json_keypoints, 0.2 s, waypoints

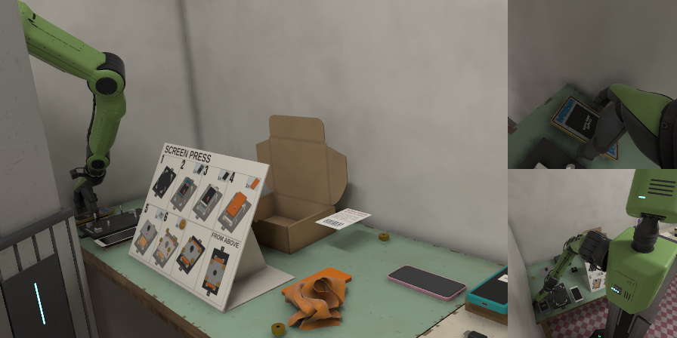R 188 -514 25, 1 0 -100, 94 -35 1, 78, tips 15 1 124, 24 94 125, 6 94 125, -10 40 66. Base. Camera -997 624 528, 45 -86 -26, -89 -44 -10
{"arm": {"points": [187.5, -513.7, 145.3, 142.4, -496.9, 25.0, 234.2, -531.3, 25.7], "thumb": [15.0, 0.5, 124.2], "index": [23.5, 93.5, 125.2], "middle": [6.0, 93.5, 125.3], "ring": [-10.1, 40.0, 66.3]}, "base": [0.0, 0.0, 0.000]}

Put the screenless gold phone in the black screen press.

{"arm": {"points": [186.9, -513.0, 133.3, 142.8, -497.1, 12.6, 233.8, -531.2, 14.0], "thumb": [15.0, 1.0, 124.5], "index": [23.5, 92.6, 125.5], "middle": [6.0, 93.7, 125.3]}}
